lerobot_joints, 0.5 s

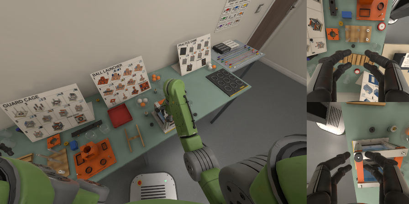R joints -12 -25 76 63 115 153 104, 449 -117 198, 0 -1 -100, 92 39 -1, 33, tips 19 -25 146, 18 24 147, -18 24 146, -18 -24 146. L joints 70 -5 89 33 69 -158 26, 232 617 284, 0 -1 -100, -89 -46 0, 30, tips 18 23 146, 18 -23 147, -18 -23 147, -18 23 146. Torso joints 818. Base. Camera 105 -3 835, 58 -4 -81, -6 -100 0
{"right_j1.pos": -12.4, "right_j2.pos": -24.7, "right_j3.pos": 76.5, "right_j4.pos": 62.8, "right_j5.pos": 115.1, "right_j6.pos": 153.3, "right_j7.pos": 104.4, "right_grip.pos": 26, "right_thumb_x.pos": 18.5, "right_thumb_y.pos": -24.8, "right_thumb_z.pos": 146.4, "right_index_x.pos": 18.4, "right_index_y.pos": 24.5, "right_index_z.pos": 146.8, "right_middle_x.pos": -18.4, "right_middle_y.pos": 24.0, "right_middle_z.pos": 146.5, "right_ring_x.pos": -18.4, "right_ring_y.pos": -23.9, "right_ring_z.pos": 146.5, "left_j1.pos": 70.3, "left_j2.pos": -5.1, "left_j3.pos": 88.6, "left_j4.pos": 32.9, "left_j5.pos": 69.3, "left_j6.pos": -158.4, "left_j7.pos": 26.3, "left_grip.pos": 24, "left_thumb_x.pos": 18.3, "left_thumb_y.pos": 23.2, "left_thumb_z.pos": 146.2, "left_index_x.pos": 18.4, "left_index_y.pos": -23.3, "left_index_z.pos": 146.7, "left_middle_x.pos": -18.4, "left_middle_y.pos": -23.3, "left_middle_z.pos": 146.6, "left_ring_x.pos": -18.4, "left_ring_y.pos": 23.1, "left_ring_z.pos": 146.4, "t1.pos": 818.0, "forward.pos": 0.0, "left.pos": 0.0, "turn_left.pos": 0.0}

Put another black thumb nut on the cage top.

{"right_j1.pos": -15.5, "right_j2.pos": -25.9, "right_j3.pos": 83.1, "right_j4.pos": 54.0, "right_j5.pos": 122.6, "right_j6.pos": 144.7, "right_j7.pos": 60.1, "right_grip.pos": 27, "right_thumb_x.pos": 18.6, "right_thumb_y.pos": -24.8, "right_thumb_z.pos": 146.4, "right_index_x.pos": 18.4, "right_index_y.pos": 25.0, "right_index_z.pos": 146.8, "right_middle_x.pos": -18.4, "right_middle_y.pos": 23.8, "right_middle_z.pos": 146.5, "right_ring_x.pos": -18.4, "right_ring_y.pos": -23.8, "right_ring_z.pos": 146.5, "left_j1.pos": 70.3, "left_j2.pos": -5.1, "left_j3.pos": 88.6, "left_j4.pos": 32.9, "left_j5.pos": 69.4, "left_j6.pos": -158.4, "left_j7.pos": 26.3, "left_grip.pos": 24, "left_thumb_x.pos": 18.3, "left_thumb_y.pos": 23.2, "left_thumb_z.pos": 146.1, "left_index_x.pos": 18.4, "left_index_y.pos": -23.4, "left_index_z.pos": 146.7, "left_middle_x.pos": -18.4, "left_middle_y.pos": -22.7, "left_middle_z.pos": 146.5, "left_ring_x.pos": -18.4, "left_ring_y.pos": 23.2, "left_ring_z.pos": 146.4, "t1.pos": 818.0, "forward.pos": 0.1, "left.pos": -0.1, "turn_left.pos": 0.0}
